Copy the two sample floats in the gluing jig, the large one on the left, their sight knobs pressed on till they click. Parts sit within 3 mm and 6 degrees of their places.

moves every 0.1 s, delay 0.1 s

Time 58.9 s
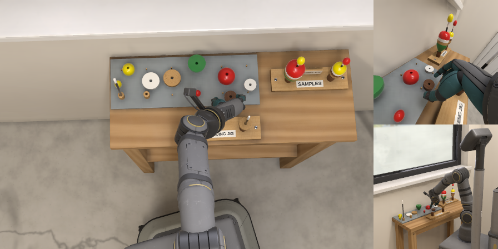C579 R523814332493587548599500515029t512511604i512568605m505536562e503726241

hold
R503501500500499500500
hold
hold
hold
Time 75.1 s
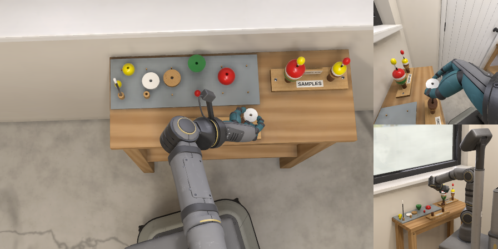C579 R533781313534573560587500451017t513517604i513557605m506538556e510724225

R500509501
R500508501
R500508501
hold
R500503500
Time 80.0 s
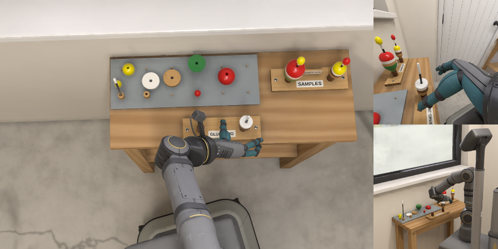C579 R529798307534573560587500451081t512490603i518589604m503587605e508724227

hold
R491500502498497501500t500509501i500495501m500494500
R481500505497494502500t500515501i500489501m500488500
R467500509495490503500t500515501i500488501m500488500
R457501512493487504500t500512500i500489500m500488500
R448502515492484504500t500511500i500490500m500488500
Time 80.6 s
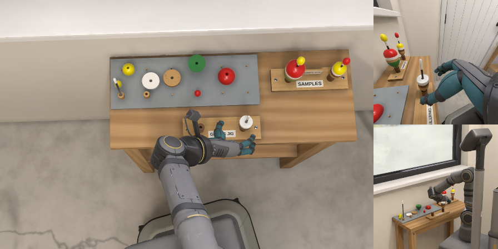C579 R524799308530575560589500455064t512502605i518579606m503580605e508724228

R442503517491482504500t500513500i500490500m500488500
R437504520490480503500t500513500i500490500m500488500
R434504522489479503500t500510500i500489500m500488500
R433505523488478502500t501500500i500499500m500499500
R432505524488477502500t501504499i500496499m500498500
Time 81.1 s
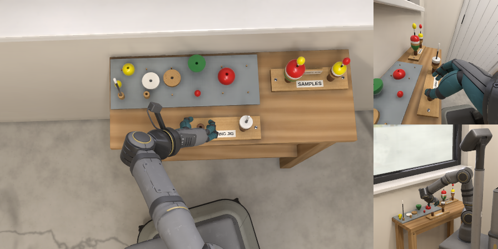C579 R501800314513583555597500477032t512519605i518564606m503563605e502725233

R433506524488477501500t500502500i500495500m500496500
R434506524489478501500t500503499i500495499m500497499
R436506524489479501500t500506499i500494499m500497499
R441505523490481500500t500499500i500499500m501500500
R447504521490483499500t500502500i500498500m500499500
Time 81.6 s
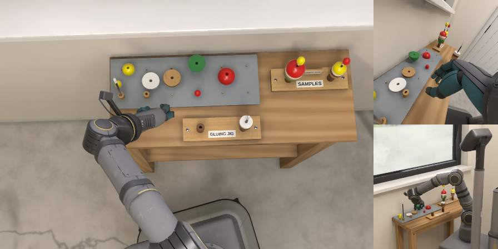C579 R474802323497591542600500507023t513522604i518557605m503558605e492729242

R455504518491486499500t500498501i500500501m500499501
R466503513492489499500t500501500i500499500m499500500e481513515
R477502509494492499500t500506499i500497499m500498500
R488501505t500499500i500501500m500499500
R495500503498498500500i500501500
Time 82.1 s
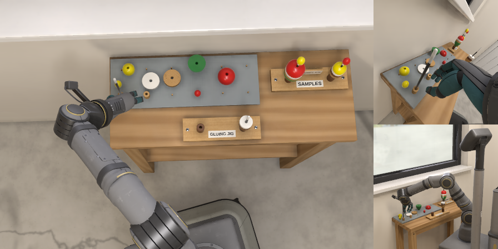C579 R457804329492595529597500525021t513524604i518556605m503558605e484734250

hold
hold
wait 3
R502499500
hold
hold
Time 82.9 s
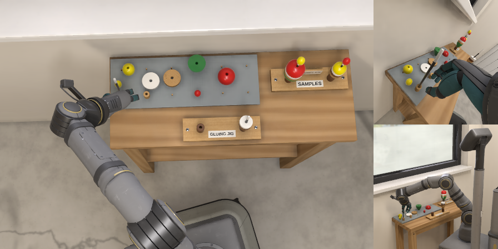C579 R455804330492596527596501527022t513522604i518556605m503557605e483735251

hold
hold
R499503506
R498506511
R497508515500500499500
R497508515
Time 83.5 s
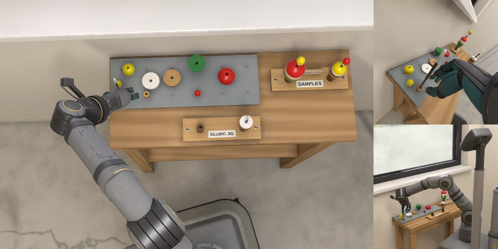C579 R455805332492596527596501527022t513522604i518556605m503557605e483736252

R497505513
R498503510
R499502506
hold
hold
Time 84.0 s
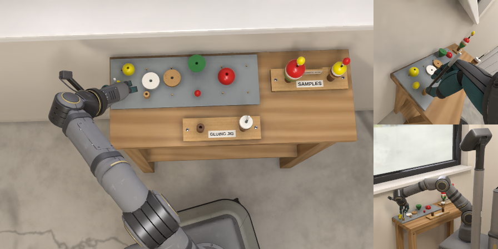C579 R454807336493596527596500527022t513522604i518556605m503557605e480739256

Rt500503500i500498500m500497500
Rt500505500i500496500m500495500
hold
Rt500504500i500496500m500495500
Rt500504500i500496500m500495500
Rt500504500i500496500m500495500
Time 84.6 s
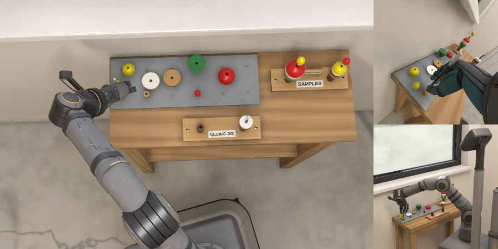C579 R454807336493596527596500527013t513526604i518553605m503552605e480739256

Rt500504500i500495500m500495500
Rt500504500i500495500m500495500
Rt500504500i500495500m500495500
Rt500504500i500495500m500496500
Ri500495500m500499500
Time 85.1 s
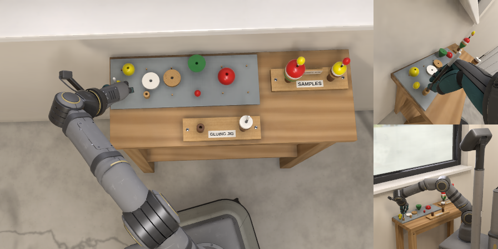C579 R454807336493596527596500527001t513532605i518546605m503545606e480739256

Rt500502499i500499499m500499499
hold
hold
hold
R501498500
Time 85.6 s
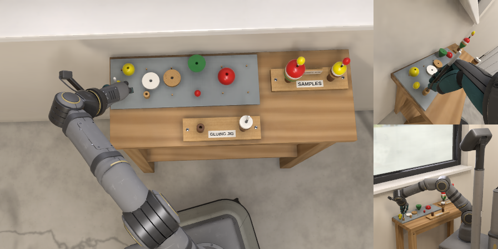C579 R454807336493596527596500527000t513532604i518544605m503544605e480739256

R500496500
R500491500
R500487500
R501483500
R501481500
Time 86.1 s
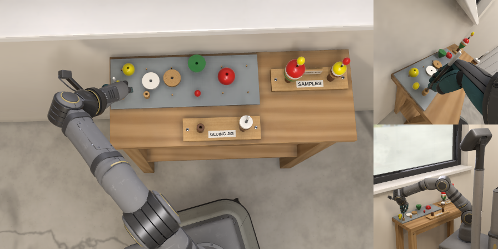C579 R454805336493596527596500527000t513532604i518545605m503544605e481739255

R501483500
R501486501
hold
R501495501
hold
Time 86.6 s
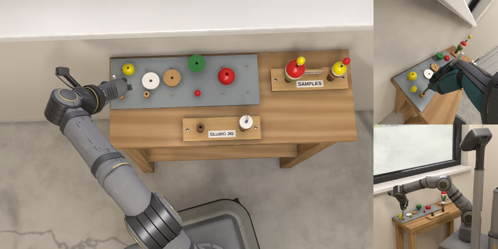C579 R454799336493596527596500527000t513532604i518545605m503544605e482738254

hold
hold
R510498496
R521496491500501500500
R535492486500502499500
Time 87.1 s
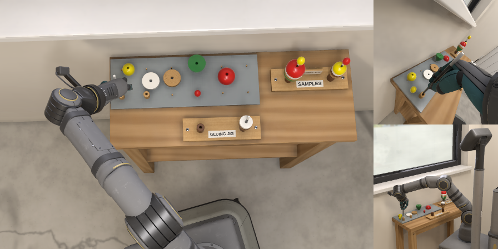C579 R455799335493596527596500527000t513532604i518545605m503544605e482738254

R545490482500503499500
R553488478500503499500
R558487475500503499500
R561487474500503498500
R563486474499503498500
